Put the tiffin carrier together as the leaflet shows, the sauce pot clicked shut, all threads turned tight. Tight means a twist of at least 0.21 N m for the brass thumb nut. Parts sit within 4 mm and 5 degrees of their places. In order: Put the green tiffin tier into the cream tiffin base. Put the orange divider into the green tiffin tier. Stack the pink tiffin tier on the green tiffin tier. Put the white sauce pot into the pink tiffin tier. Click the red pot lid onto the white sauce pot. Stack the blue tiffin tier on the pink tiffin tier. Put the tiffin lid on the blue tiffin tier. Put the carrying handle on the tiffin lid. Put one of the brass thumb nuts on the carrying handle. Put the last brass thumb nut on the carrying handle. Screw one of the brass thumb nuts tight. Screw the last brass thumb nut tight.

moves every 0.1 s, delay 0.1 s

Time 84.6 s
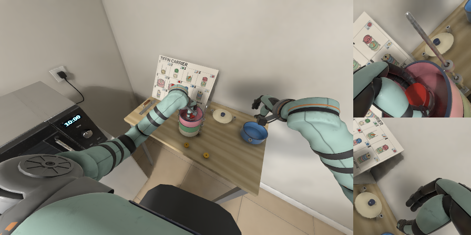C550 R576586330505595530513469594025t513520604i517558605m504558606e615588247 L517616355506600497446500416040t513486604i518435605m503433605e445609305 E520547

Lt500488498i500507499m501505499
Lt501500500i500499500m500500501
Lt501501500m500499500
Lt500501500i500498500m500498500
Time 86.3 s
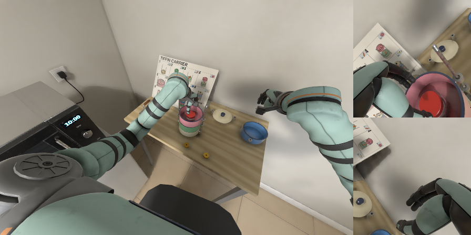C550 R580581332510595529531470590028t513519604i517560605m504559605e614584252 L516601355506600497446501416056t513495604i518427605m503426605e448604310 E520547

R512499505500518499500 L471460507505500499500
R511499505500518500500 L461470510506500498500
R510500506500518499500 L454482512506499498500e471500499
R510506506500518499500 L451490513506499498500e470505493
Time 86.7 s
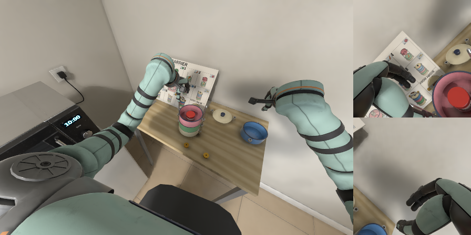C550 R586581335518595525556469577028t513519604i517560605m504559605e608585259 L500586360509599506447510416056t513495604i518427605m503426605e439599314 E520547

R510515505500517499500 L450493514506500498500e470506490
R509526504500517500500 L451494514506500498500e471506489
R506536502501517500500 L452494513506499498500e474506488
R504541501501516499500 L452495513506499499500e476505488
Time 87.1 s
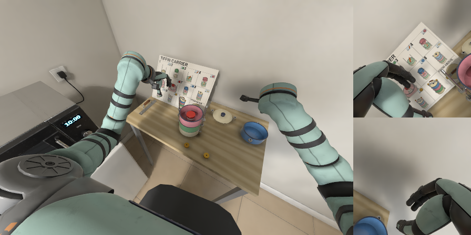C550 R591592337524595519574469559028t513519604i517560605m504559605e602591261 L479583367513598515448520417056t513495604i518427605m503426605e427601309 E520547

R502541501500517499500 L451495513506499499500e479505487
R501543500500517500500 L453497512506499498500e483506486
R500547500501517500500 L458501511506499498500e488508486
R500547500501515500500 L470506508505500499500
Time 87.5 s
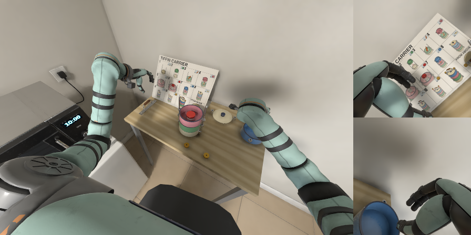C550 R592613337529595512587469538028t513519604i517560605m504559605e594599260 L458583373516596524449529419056t513495604i518427605m503426605e419604303 E520547

R500544499500513500500 L484509504
R501533499500510500500e488505503 L495506500
R501521499500506500500
R501510499501503500500 L501499498
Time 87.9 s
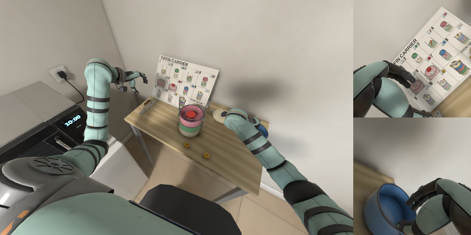C550 R592628337531595507592468524028t513519604i517560605m504559605e588602261 L454586374516595526449531419056t513495604i518427605m503426605e418606300 E520547

R500503498
hold
hold
L501498499
hold
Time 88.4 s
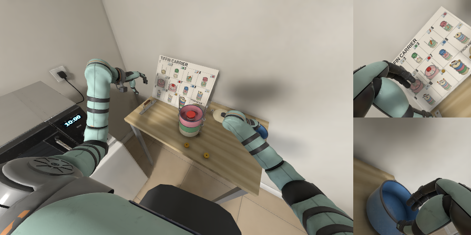C550 R592629337531595508592468523028t513519604i517560605m504559605e588603261 L454586374516595526449531419056t513495604i518427605m503426605e418606300 E520547

hold
L502497498
L502497498
hold
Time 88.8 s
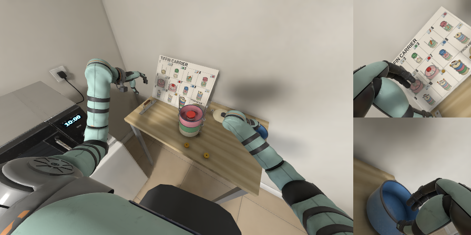C550 R591629337531595508592468523028t513519604i517560605m504559605e588603261 L454586374516595526449531419056t513495604i518427605m503426605e418606301 E520547

L501498499
hold
R501500499
R501505499
R501512498
R502519498
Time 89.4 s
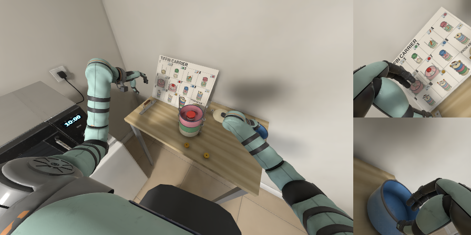C550 R592631337531595508592468523028t513519604i517560605m504559605e588603261 L454586374516595526449531419056t513495604i518427605m503426605e418606301 E520547

R502522498
R501517499
R500510499
R500504499
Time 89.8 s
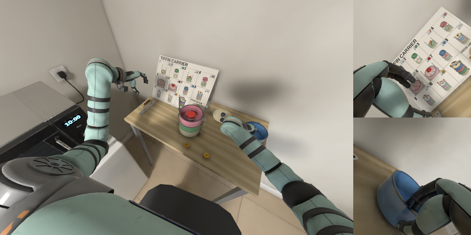C550 R592640337531595508592468523028t513519604i517560605m504559605e588603260 L454586374516595526449531419056t513495604i518427605m503426605e418606301 E520547

Re502497502
hold
Rt500503500i500498500m500498500
Rt500504500i500497500m500496500
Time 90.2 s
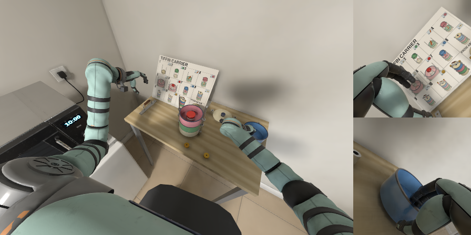C550 R592641337531595508592468523028t513519604i517560605m504559605e588603260 L454586374516595526449531419056t513495604i518427605m503426605e418606301 E520547

Rt500504500i500497500
Rt500504500i500496500m500496500
Rm499496500
Rt500503500i500496500m499496500
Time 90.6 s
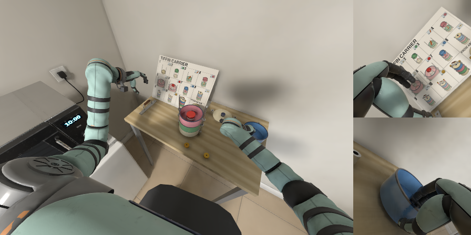C550 R592641337531595508592468523018t513524604i517555605m504554605e588603260 L454586374516595526449531419056t513495604i518427605m503426605e418606301 E520547

Rt500503500i500496500m500496500
Rt500503500m500496500
Rt500503500i500496500m500496500
Rt500503500i500496500m500496500
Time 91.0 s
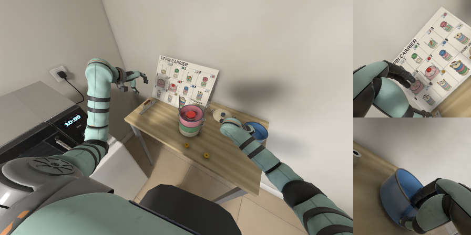C550 R592641337531595508592468523010t513528604i517551605m503549605e588603260 L454586374516595526449531419056t513495604i518427605m503426605e418606301 E520547

Rt500503500i500496500m500496500
Rt500503500i500496500m500496500
Rt499504500i500496500m500496500
Rt499499500i500496500m500496500
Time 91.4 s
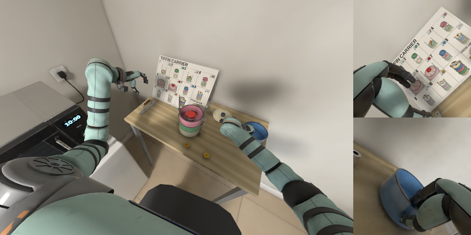C550 R592641337531595508592468523003t513530604i517546605m503546605e589603260 L454586374516595526449531419056t513495604i518427605m503426605e418606301 E520547

Ri500495500m500501500
Rt501509497i500496498m500497498
Rt503523491i499488494m501493496
Rt505533482i499481488m501488493
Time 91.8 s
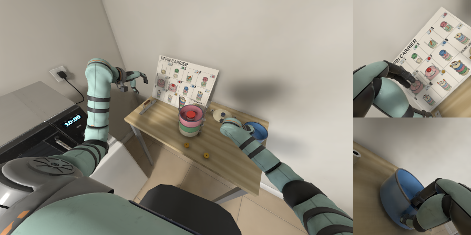C550 R592641337531595508592468523000t513532604i517543605m503545605e588603260 L454586374516595526449531419056t513495604i518427605m503426605e418606301 E520547

Rt505532481i499480488m501487493
Rt505531482
Ri499479487
Rm500486492
hold
R500497498
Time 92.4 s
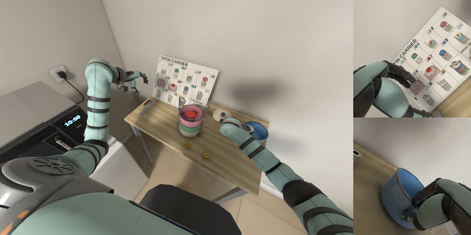C550 R592641337531595508592468523000t513534603i517543604m505545605e588603260 L454586374516595526449531419056t513495604i518427605m503426605e418606301 E520547

R500491498
R500483499
R498472500500498500500
R495464502500495500500e504494504
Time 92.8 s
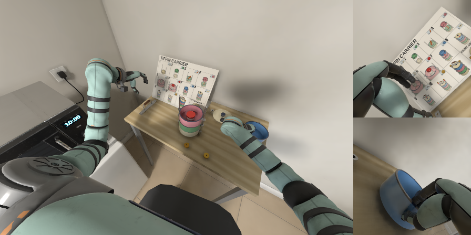C550 R592636337530595508592469524000t513534603i517543604m505545605e589603260 L454586374516595526449531419056t513495604i518427605m503426605e418606301 E520547

R490462505500492499500e505491507
R486462507500489499500e505489509
R485468508500485500500
R485475508500483500500
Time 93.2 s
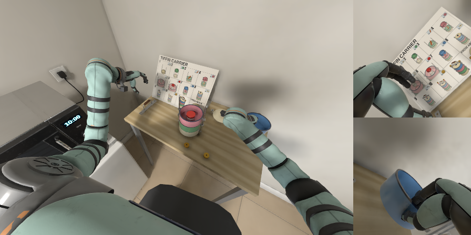C550 R587620340529595512588469537000t513534603i517543604m505544605e592598263 L454586374516595526449531419056t513495604i518427605m503426605e418606301 E520547

R484477509500482499500
R481476510500481500500i498480488m499486492
R479477511500481500500
R478477511500482500500e509478509
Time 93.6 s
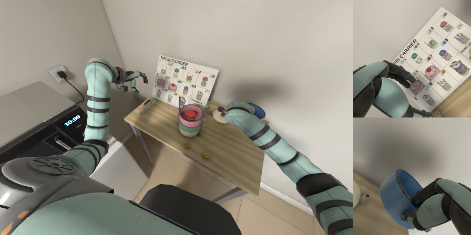C550 R579610346525595519574469560000t513534603i518543604m505544605e596591266 L454586374516595526449531419056t513495604i518427605m503426605e418606301 E520547

R477476509500482500500
R475476506501482500500
R474477504501482500500
R474477502500481501500
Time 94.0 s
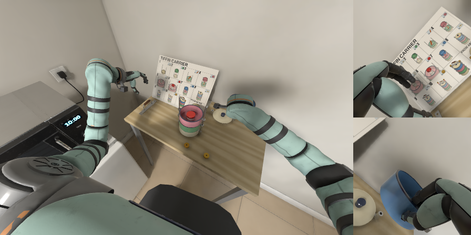C550 R568601350519595525555468577000t513534603i518543604m504544605e598584269 L454586374516595526449531419056t513495604i518427605m503426605e418606300 E520547

R475478499500481501500
R477480498501482500500e507485503
R476481496501482500500
R475481494500481501500
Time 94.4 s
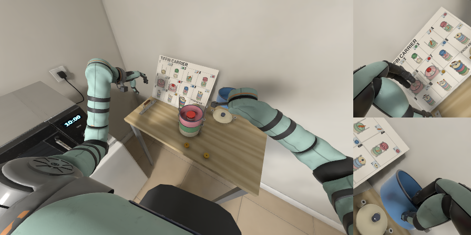C550 R557593351512595530531468590000t513534603i518543604m504544605e601578271 L454586374516595526449531419056t513495604i518427605m503426605e418606301 E520547

R474480493500481501500
R474481492500482500500
R474481491500482500500
R474482490500481501500
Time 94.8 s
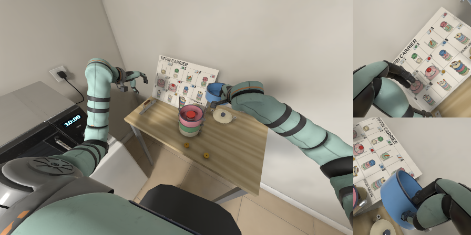C550 R544585348503595531505469595000t513534603i518543604m504544605e601573273 L454586374516595526449531419056t513495604i518427605m503426605e418606301 E520547

R476483490500482501500
R478485491501482501500
R481487492501481501500
R482488492500482501500
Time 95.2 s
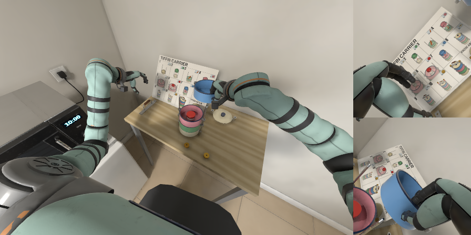C550 R533579344494595531478469592000t513534603i518543604m504544605e602570273 L454586374516595526449531419056t513495604i518427605m503426605e418606301 E520547

R481489492500485501500
R480491492500489501500
R484498494500493500500
R489503495500496500500
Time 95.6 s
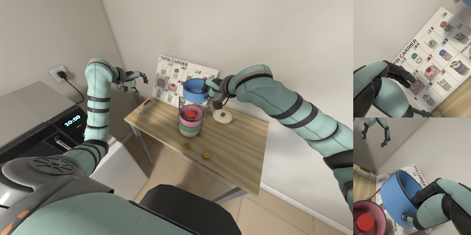C550 R525576342488595528460469586000t513534603i518543604m504544605e600568275 L454586374516595526449531419056t513495604i518427605m503426605e418606301 E520547

Ri498481489m500486491
R500499498501500501500
hold
hold
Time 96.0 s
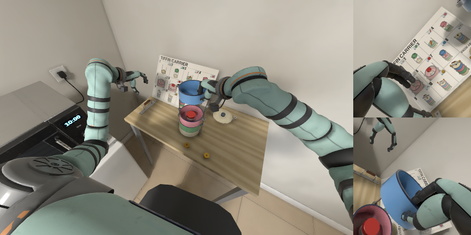C550 R523577341487595528458469585000t513534603i518543604m505544605e599569275 L454586374516595526449531419056t513495604i518427605m503426605e418606301 E520547

hold
hold
R501500498502501501500
R502504498503501502500
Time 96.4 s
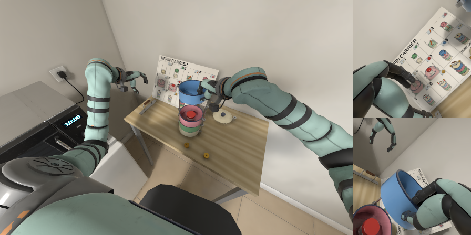C550 R523577341486595529459468585000t513534603i518543604m505544605e599570275 L454586374516595526449531419056t513495604i518427605m503426605e418606301 E520547

R503510497505501502500
R503516497505502502500
R502520498504501502500
R500521499502500501500m500485490
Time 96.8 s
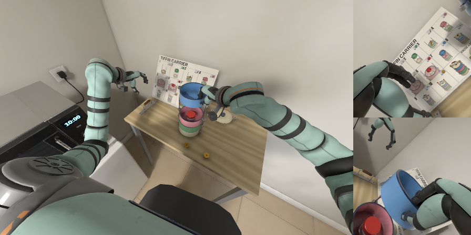C550 R524585341484592535462462584000t513534603i518543604m505544605e600578271 L454586374516595526449531419056t513495604i518427605m503426605e418606301 E520547

R500517498
R500511498
Rm501487492
R501500498
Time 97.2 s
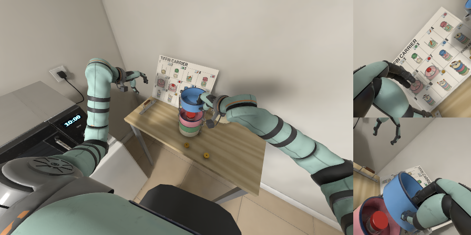C550 R523591341484592535462462584000t514534603i518543605m503543604e599582269 L454586374516595526449531419056t513495604i518427605m503426605e418606301 E520547

R501498498
hold
hold
Rt502530483m501487492
R501498499500499500500
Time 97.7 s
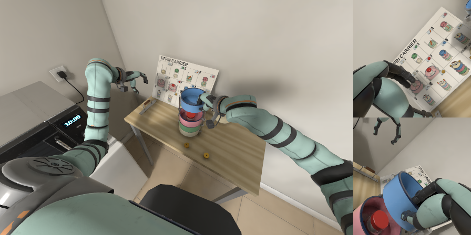C550 R523591341484592535462462584000t514534603i518543605m504543604e600582269 L454586374516595526449531419056t513495604i518427605m503426605e418606301 E520547

R501499499500497500500
R501499499500495500500
R501500499500493499500
R501502498500493499500
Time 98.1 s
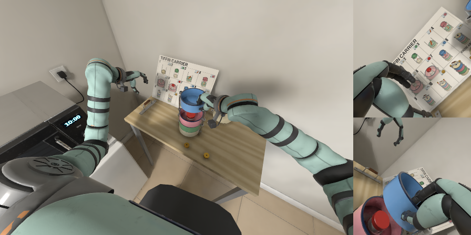C550 R523591341483593533455463581000t514534603i518543605m502543604e601581269 L454586374516595526449531419056t513495604i518427605m503426605e418606301 E520547

R501505498
R501507498
R500507498
R500505499
